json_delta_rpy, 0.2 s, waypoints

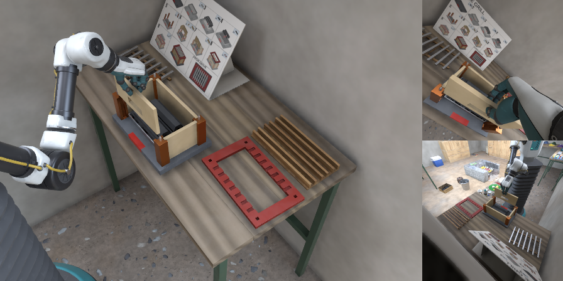R 481 -367 236, -5 -4 -100, 73 -68 -1, 8, tips 15 35 124, 24 58 125, 6 58 125, -11 42 56, -22 42 51. Base. Camera -387 -737 1071, 65 11 -76, 16 -99 0

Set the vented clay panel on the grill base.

{"arm": {"position": {"x": 0.6, "y": 0.6, "z": -4.8}, "rotation": {"roll": -1.0, "pitch": 0.4, "yaw": 0.0}, "grip": 0.00, "thumb": {"thumb_x": 1.2, "thumb_y": 10.1, "thumb_z": -3.8}, "index": {"index_x": -1.1, "index_y": -5.5, "index_z": -1.8}, "middle": {"middle_x": -0.3, "middle_y": -4.8, "middle_z": -2.1}, "ring": {"ring_x": -0.2, "ring_y": 0.2, "ring_z": -0.2}, "little": {"little_x": 0.4, "little_y": 0.0, "little_z": -0.1}}, "base": {"forward": 0.0, "left": 0.1, "turn_left": 0.0}}
